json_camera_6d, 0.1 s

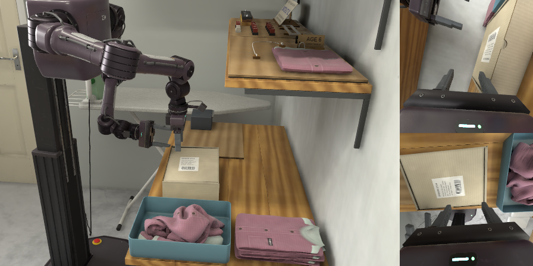R -76 37 1379, 0 91 41, -4 41 -91, 72. L -133 17 1555, 95 15 -27, -9 97 23, 60. Base. Camera 798, 2 -91 -41
{"right": {"position": [-0.076, 0.037, 1.379], "rotation": [0.999, 0.019, -0.039, -0.044, 0.405, -0.913], "gripper": 0.072}, "left": {"position": [-0.133, 0.017, 1.555], "rotation": [-0.293, 0.194, -0.936, -0.089, 0.969, 0.229], "gripper": 0.060}, "base": [0.000, 0.000, 0.000]}

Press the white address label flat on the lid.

{"done": true}
